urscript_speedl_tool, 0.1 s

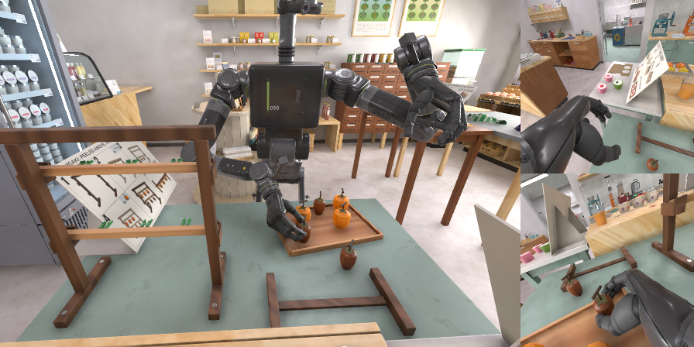R 119 442 555, 76 57 -31, -38 1 -92, 32, tips 15 22 124, 24 69 125, 6 70 125, -10 40 59, -21 40 54. L 366 150 516, -38 86 -33, -65 0 76, 51, tips 15 -14 125, 24 -80 125, 6 -80 126, -10 -40 66, -21 -39 59. Base. Camera 491, 0 43 90, 100 1 0

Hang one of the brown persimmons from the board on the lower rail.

speedl(in_tool([0.089, 0.008, -0.086, -0.04, -0.11, 0.10]), a=5) # right
rq_move(209) # right
set_thumb([0.000, 0.000, 0.000]) # right
set_index([0.000, 0.000, 0.000]) # right
set_middle([0.000, 0.000, 0.000]) # right
set_ring([0.000, 0.000, 0.000]) # right
set_little([0.000, 0.000, 0.000]) # right
speedl(in_tool([0.000, 0.000, 0.000, 0.00, 0.00, 0.00]), a=5) # left
rq_move(118) # left
set_thumb([0.000, 0.000, 0.000]) # left
set_index([0.000, 0.000, 0.000]) # left
set_middle([0.000, 0.000, 0.000]) # left
set_ring([0.000, 0.000, 0.000]) # left
set_little([0.000, 0.000, 0.000]) # left
set_base([0.000, 0.000, 0.00])
